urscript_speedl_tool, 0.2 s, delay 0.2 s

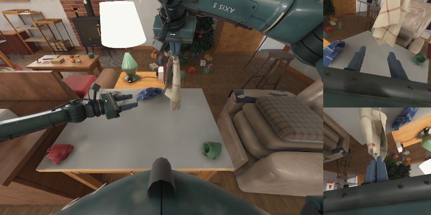R 50 160 445, 15 82 55, -97 1 25, 2. L -131 352 395, 83 20 53, 53 4 -85, 50. Base. Head 0 45. Camera 1320, 0 71 71, 100 0 0

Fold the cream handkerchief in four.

speedl(in_tool([0.000, 0.000, 0.000, 0.00, 0.00, 0.00]), a=5) # right
rq_move(248) # right
speedl(in_tool([0.002, -0.002, 0.008, 0.04, 0.01, -0.06]), a=5) # left
rq_move(138) # left
set_base([0.000, 0.000, 0.00])
set_head([0.00, 0.00])
